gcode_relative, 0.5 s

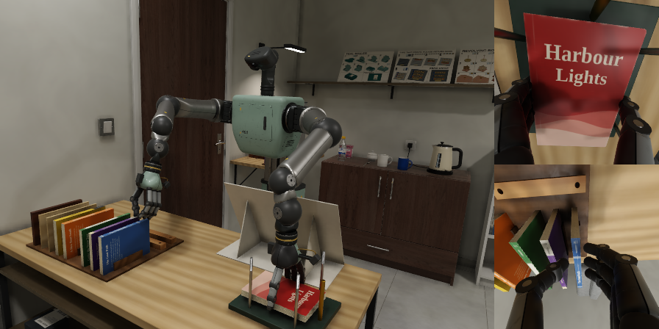R 714 -16 165, 36 7 -93, -19 98 0, 22, tips 0 -21 145, 23 19 147, 0 19 146, -23 19 147. L 607 519 50, 1 3 -100, 99 13 2, 125, tips 0 74 145, 23 -68 147, 0 -68 147, -23 -69 147. Base. Camera 1349 1002 592, -74 -64 -21, -66 75 4

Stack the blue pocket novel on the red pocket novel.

T1 G91 G1 X0.3 Y-0.4 Z0.0 A0.0 B0.0 C0.0 S21.6
T2 G91 G1 X-0.3 Y-1.1 Z-1.5 A0.0 B0.0 C0.0 S110.0
